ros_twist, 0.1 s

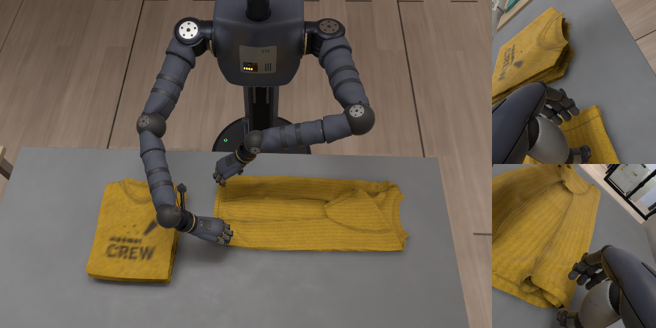R 647 -118 856, 0 9 -100, 0 100 9, 42, tips 15 18 124, 21 75 125, 4 76 125, -13 75 122, -27 78 110. L 435 -85 876, -1 7 -100, -26 96 7, 43, tips 15 -18 124, 21 -76 125, 4 -76 125, -12 -77 122, -28 -79 110. Base. Camera 1099 54 2179, -48 -6 -88, -5 100 -4

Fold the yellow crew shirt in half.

right_twist: {linear: {x: 0.007, y: 0.002, z: -0.012}, angular: {x: 0.00, y: 0.00, z: 0.00}}
right_gripper: {position: 0.043}
right_thumb: {thumb_x: 0.000, thumb_y: 0.000, thumb_z: 0.000}
right_index: {index_x: 0.000, index_y: 0.000, index_z: 0.000}
right_middle: {middle_x: 0.000, middle_y: 0.000, middle_z: 0.000}
right_ring: {ring_x: 0.000, ring_y: 0.000, ring_z: 0.000}
right_little: {little_x: 0.000, little_y: 0.000, little_z: 0.000}
left_twist: {linear: {x: -0.008, y: -0.092, z: -0.045}, angular: {x: 0.07, y: -0.05, z: -0.59}}
left_gripper: {position: 0.044}
left_thumb: {thumb_x: 0.000, thumb_y: 0.000, thumb_z: 0.000}
left_index: {index_x: 0.000, index_y: 0.000, index_z: 0.000}
left_middle: {middle_x: 0.000, middle_y: 0.000, middle_z: 0.000}
left_ring: {ring_x: 0.000, ring_y: 0.000, ring_z: 0.000}
left_little: {little_x: 0.000, little_y: 0.000, little_z: 0.000}
cmd_vel: {linear: {x: 0.000, y: 0.000}, angular: {z: 0.00}}
